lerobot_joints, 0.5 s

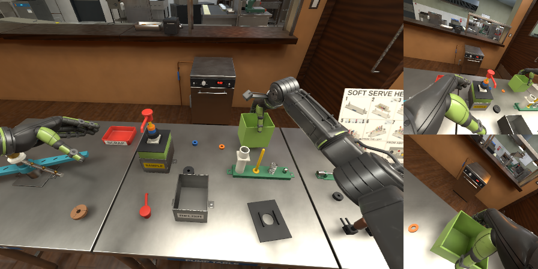R joints 74 13 -57 52 47 -67 19, 701 -104 992, -1 -1 -100, 98 22 -1, 96, tips 15 -11 123, 21 103 125, 4 97 125, -12 97 122, -27 96 106. L joints 90 116 -88 125 117 -37 32, 364 374 1115, 25 -73 -64, -95 -33 0, 96, tips 15 12 123, 21 -106 124, 4 -106 125, -13 -107 122, -28 -104 102. Torso joints 461. Base. Head 11 43. Camera 106 18 1435, 72 13 -68, 18 -98 0
{"right_j1.pos": 73.9, "right_j2.pos": 13.1, "right_j3.pos": -57.4, "right_j4.pos": 51.5, "right_j5.pos": 47.4, "right_j6.pos": -66.6, "right_j7.pos": 19.5, "right_grip.pos": 100, "right_thumb_x.pos": 15.4, "right_thumb_y.pos": -11.4, "right_thumb_z.pos": 123.2, "right_index_x.pos": 20.7, "right_index_y.pos": 103.2, "right_index_z.pos": 125.0, "right_middle_x.pos": 3.8, "right_middle_y.pos": 97.3, "right_middle_z.pos": 125.3, "right_ring_x.pos": -12.4, "right_ring_y.pos": 97.3, "right_ring_z.pos": 121.9, "right_little_x.pos": -27.4, "right_little_y.pos": 96.1, "right_little_z.pos": 106.5, "left_j1.pos": 90.1, "left_j2.pos": 116.2, "left_j3.pos": -87.8, "left_j4.pos": 124.8, "left_j5.pos": 117.4, "left_j6.pos": -36.7, "left_j7.pos": 32.5, "left_grip.pos": 100, "left_thumb_x.pos": 15.0, "left_thumb_y.pos": 12.0, "left_thumb_z.pos": 123.1, "left_index_x.pos": 21.1, "left_index_y.pos": -105.6, "left_index_z.pos": 124.2, "left_middle_x.pos": 4.0, "left_middle_y.pos": -106.2, "left_middle_z.pos": 125.3, "left_ring_x.pos": -12.5, "left_ring_y.pos": -106.9, "left_ring_z.pos": 121.5, "left_little_x.pos": -28.1, "left_little_y.pos": -104.4, "left_little_z.pos": 102.2, "t1.pos": 460.9, "forward.pos": 0.0, "left.pos": 0.0, "turn_left.pos": 0.0, "pan.pos": 10.5, "tilt.pos": 42.7}

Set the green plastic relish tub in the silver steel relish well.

{"right_j1.pos": 79.9, "right_j2.pos": 17.9, "right_j3.pos": -54.2, "right_j4.pos": 68.6, "right_j5.pos": 59.2, "right_j6.pos": -79.1, "right_j7.pos": 10.7, "right_grip.pos": 85, "right_thumb_x.pos": 14.3, "right_thumb_y.pos": 20.2, "right_thumb_z.pos": 127.2, "right_index_x.pos": 20.0, "right_index_y.pos": 88.5, "right_index_z.pos": 128.6, "right_middle_x.pos": 4.0, "right_middle_y.pos": 89.9, "right_middle_z.pos": 125.3, "right_ring_x.pos": -12.1, "right_ring_y.pos": 92.6, "right_ring_z.pos": 122.2, "right_little_x.pos": -27.6, "right_little_y.pos": 97.5, "right_little_z.pos": 106.4, "left_j1.pos": 90.1, "left_j2.pos": 116.3, "left_j3.pos": -87.9, "left_j4.pos": 124.8, "left_j5.pos": 117.5, "left_j6.pos": -36.7, "left_j7.pos": 32.4, "left_grip.pos": 100, "left_thumb_x.pos": 15.0, "left_thumb_y.pos": 11.9, "left_thumb_z.pos": 123.1, "left_index_x.pos": 21.1, "left_index_y.pos": -105.6, "left_index_z.pos": 124.2, "left_middle_x.pos": 4.0, "left_middle_y.pos": -106.2, "left_middle_z.pos": 125.3, "left_ring_x.pos": -12.6, "left_ring_y.pos": -106.9, "left_ring_z.pos": 121.5, "left_little_x.pos": -28.2, "left_little_y.pos": -104.4, "left_little_z.pos": 102.2, "t1.pos": 461.2, "forward.pos": -0.1, "left.pos": -0.1, "turn_left.pos": 0.0, "pan.pos": 10.5, "tilt.pos": 42.7}
